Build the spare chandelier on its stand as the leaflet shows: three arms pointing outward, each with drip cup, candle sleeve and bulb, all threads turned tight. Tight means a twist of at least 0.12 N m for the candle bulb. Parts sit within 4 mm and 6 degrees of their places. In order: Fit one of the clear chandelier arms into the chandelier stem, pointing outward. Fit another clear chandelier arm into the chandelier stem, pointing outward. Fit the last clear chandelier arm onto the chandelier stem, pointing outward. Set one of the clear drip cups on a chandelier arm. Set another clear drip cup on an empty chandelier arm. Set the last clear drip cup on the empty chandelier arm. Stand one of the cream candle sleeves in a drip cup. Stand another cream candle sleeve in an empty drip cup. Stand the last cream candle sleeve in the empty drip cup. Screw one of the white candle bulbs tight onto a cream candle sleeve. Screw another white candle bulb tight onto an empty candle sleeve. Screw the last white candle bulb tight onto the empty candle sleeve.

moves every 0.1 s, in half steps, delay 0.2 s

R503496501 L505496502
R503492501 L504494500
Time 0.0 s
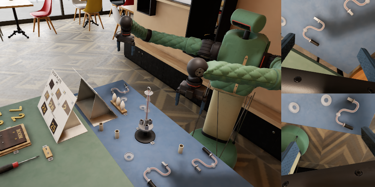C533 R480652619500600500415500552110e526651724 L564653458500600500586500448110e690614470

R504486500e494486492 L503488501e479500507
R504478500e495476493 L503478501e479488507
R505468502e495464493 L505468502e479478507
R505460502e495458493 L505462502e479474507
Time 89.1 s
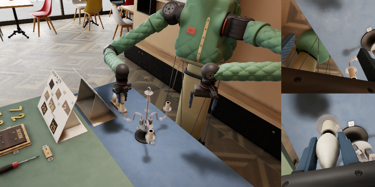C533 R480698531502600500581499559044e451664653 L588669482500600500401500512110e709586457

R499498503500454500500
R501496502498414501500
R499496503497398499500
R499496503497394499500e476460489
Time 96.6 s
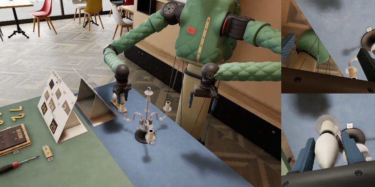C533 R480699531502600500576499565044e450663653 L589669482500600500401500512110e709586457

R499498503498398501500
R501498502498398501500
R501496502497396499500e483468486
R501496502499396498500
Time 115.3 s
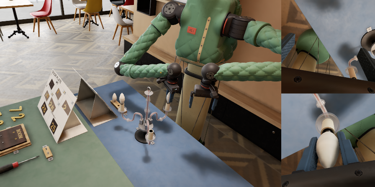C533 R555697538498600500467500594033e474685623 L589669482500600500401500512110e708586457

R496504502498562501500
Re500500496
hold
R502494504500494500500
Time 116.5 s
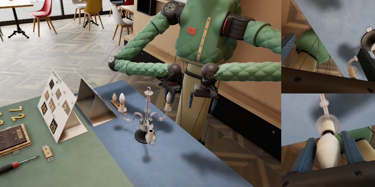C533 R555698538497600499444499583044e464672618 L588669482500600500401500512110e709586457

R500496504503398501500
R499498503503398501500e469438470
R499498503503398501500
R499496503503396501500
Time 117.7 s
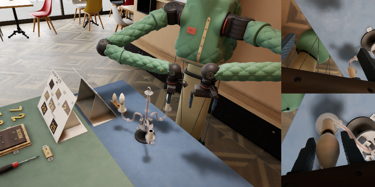C533 R555698538497600499496499400044e447635600 L589669482500600500401500512110e709586457

R499498503503396501500
R499498503503394501500e494446476
R499496503503398501500
R500496504503398501500
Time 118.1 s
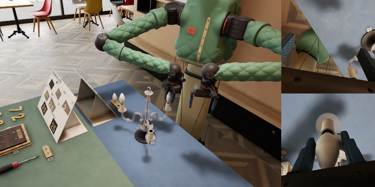C533 R555698538497600499561501421044e446623595 L589669482500600500401500512110e709586457

R502498504503398501500
R501498502502396499500
R499498503502398499500e503444477
R500496504503404501500
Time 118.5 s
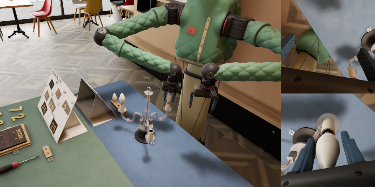C533 R555698537497600499600503498044e446612589 L589669482500600500401500512110e709586457

R500496504503440501500
R499498503
hold
hold
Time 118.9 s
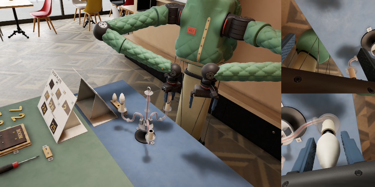C533 R555698538498600499586502552044e447602585 L589669482500600500401500512110e709586457

R500498504500500500484
hold
hold
hold
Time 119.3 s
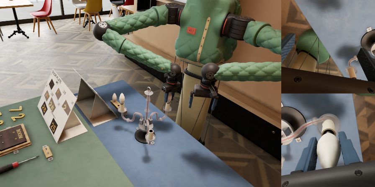C533 R555698538498600499585502552034e447602585 L589669482500600500401500512110e709586457

R501498502499508498500
R501498502497544499500
R499498503497584499500
R498498505497602499500
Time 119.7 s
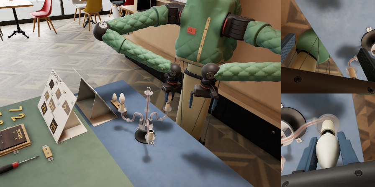C533 R555698537498600499587502550033e447602585 L589669482500600500401500512110e709586457

R500498504496602500500
R501498502496602502500
R501498502497606499500
R499498503497604499500
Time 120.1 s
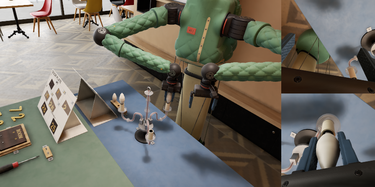C533 R555698538498600499598502482033e446612590 L589669482500600500401500512110e709586457

R500498504497604499500
R499498503497604499500
R499498503497604499500
R500498504497604499500e509546520
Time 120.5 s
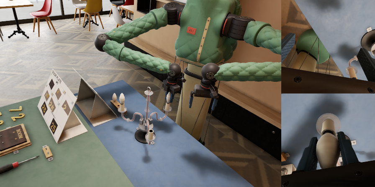C533 R555698538498600499547500412033e446624596 L589669482500600500401500512110e709586457

R502500504498604501500
R501500502497606499500
R501498502496602500500
R499498503496602500500
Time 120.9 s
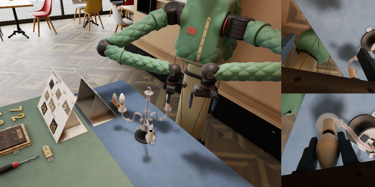C533 R555698538498600499469499405033e448636601 L589669482500600500401500512110e709586457

R499498503496604500500
R499498503496604500500e520548520
R501498502496606502500
R501498502496602502500
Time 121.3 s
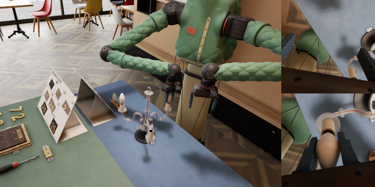C533 R555698538498600500410498456033e451648607 L589669482500600500401500512110e709586457

R499498503496602500500
R499498503496604500500
R500500504497604499500e532554523
R500500504497604499500
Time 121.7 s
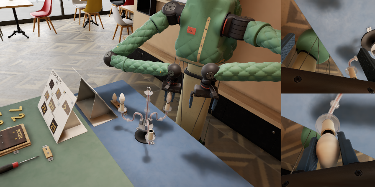C533 R555698538498600499406498534033e457661613 L589669482500600500401500512110e709586457

R499498503497606499500
R501498502497602499500
R501500502497602499500e547558523
R499500503497604499500
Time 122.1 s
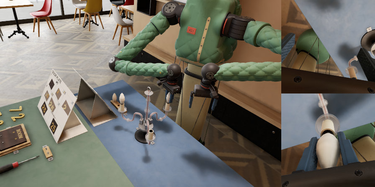C533 R555698538498600500450499587033e465674619 L589669482500600500401500512110e709586457

R499498503497598499511
R499500503498558501500
R499500503498520501500
R501498502
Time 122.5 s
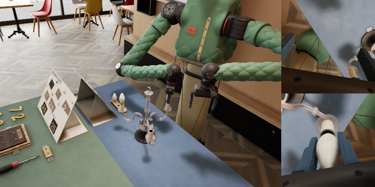C533 R555698538498600500530501595033e476688625 L589669482500600500401500512110e709586457

R502496504500492500500
R502496504501454502500e467466479
R499498503501416502500
R499498503503398501500
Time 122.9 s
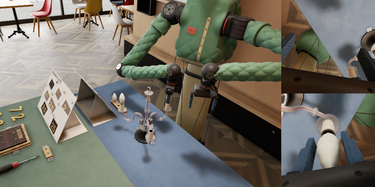C533 R555699538498600499531501595044e478689625 L588669482500600500401500512110e708586457

R500498504504396500500e446434467
R499496503504394500500
R499496503502396499500
R501496502502398499500
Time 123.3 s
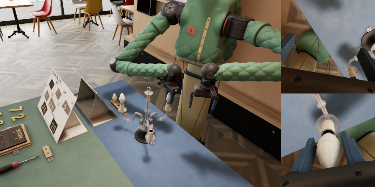C533 R555699538497600499452499588044e466676619 L589669482500600500401500512110e709586457

R500496504503396501500e465436470
R499498503503398501500
R499498503504396500500
R499498503504396500500
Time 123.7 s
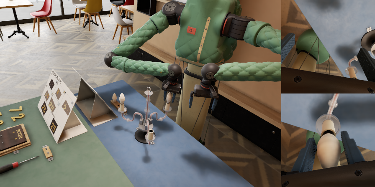C533 R555698538497600499404497527044e458662613 L589669482500600500401500512110e709586457

R499496503503394501500e475440472
R502496504502396499500
R502496504503396501500
R500498504503396501500
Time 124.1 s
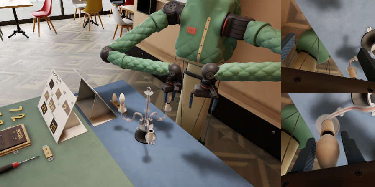C533 R555699538497600499414497450044e452650607 L589669482500600500401500512110e709586457

R499496503503396501500e485442471
R499496503503396501500
R501496502503396501500
R502498504504396500500
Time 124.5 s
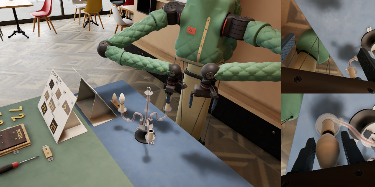C533 R555698538497600499475498403044e448638602 L589669482500600500401500512110e709586457

R500498504503396501500
R499498503503398501500e495444474
R499496503503396501500
R499496503503398501500
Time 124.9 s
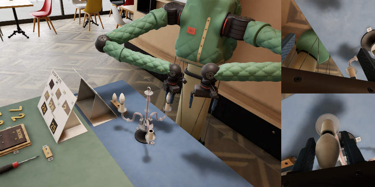C533 R555699538497600499544500410044e446626596 L589669482500600500401500512110e709586457

R501496502502396499500
R501496502502396499500
R500498504503394501500
R500498504503398501500
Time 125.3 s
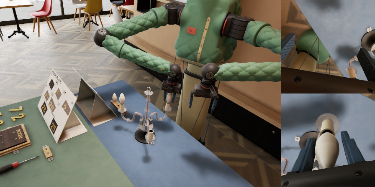C533 R555698537498600499598502478044e446614591 L589669482500600500401500512110e709586457

R499498503503406501500
R499496503503438501500
hold
hold
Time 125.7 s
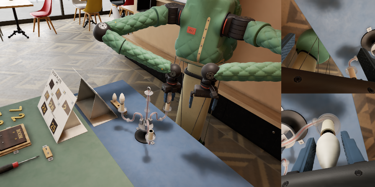C533 R555699537498600499590502544044e447603585 L589669482500600500401500512110e709586457

hold
R500498504499500498484
hold
R501498502
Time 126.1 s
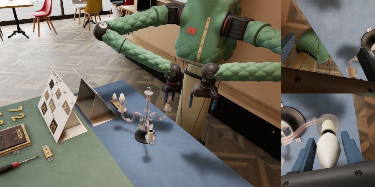C533 R555698538498600500586502552044e447602585 L589669482500600500401500512110e709586457

hold
hold
hold
R499498503498524501500
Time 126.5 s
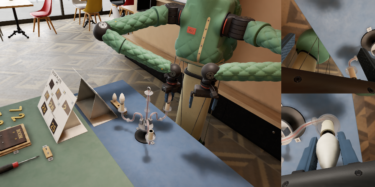C533 R555698538498600499585502552033e447602585 L589669482500600500401500512110e709586457

R499498503498566501500
R499498503497594499500e497542519
R500500504496602500500
R500500504496606502500
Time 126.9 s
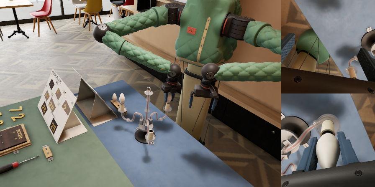C533 R555698537498600500598502522033e446606587 L589669482500600500401500512110e709586457

R499498503498604501500
R499498503497606499500
R499500503497604499500
R499500503497602499500
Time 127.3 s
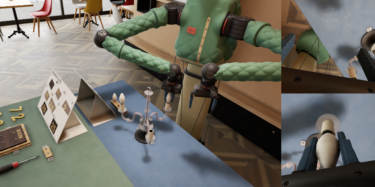C533 R555698538498600499583501444033e446617592 L589669482500600500401500512110e709586457

R499500503497606499500
R499500503497604499500e510546518
R499500503497604499500
R501498502497604499500
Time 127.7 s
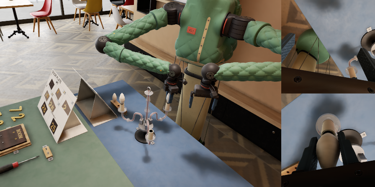C533 R555699538498600499519499402033e446629598 L589669482500600500401500512110e709586457

R501500502497604499500
R499500503497606499500
R499498503496602500500
R499500503496602502500
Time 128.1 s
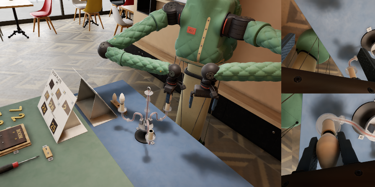C533 R555699538498600499442498419033e449640603 L589669482500600500401500512110e709586457

R499500503496602502500e520550520
R501498502496604500500
R501498502496604500500
R499498503497604499500
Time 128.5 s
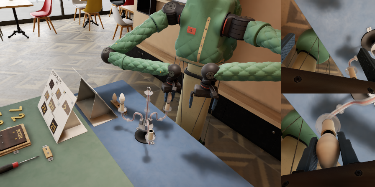C533 R555699538498600500401498484033e453652609 L589669482500600500401500512110e709586457

R499498503497604499500e529554522
R499500503498604501500
R499500503498604501500
R499500503496602500500e540556526
